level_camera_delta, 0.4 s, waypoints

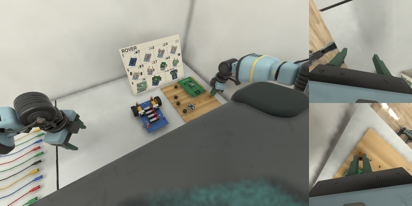R 382 577 500, 1 100 -1, -22 -1 -98, 13. L -309 461 166, 0 100 1, 1 -1 100, 78. Base. Camera 1372, 0 81 59, 100 0 0

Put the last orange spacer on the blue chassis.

R498485497500500500487 B500500500
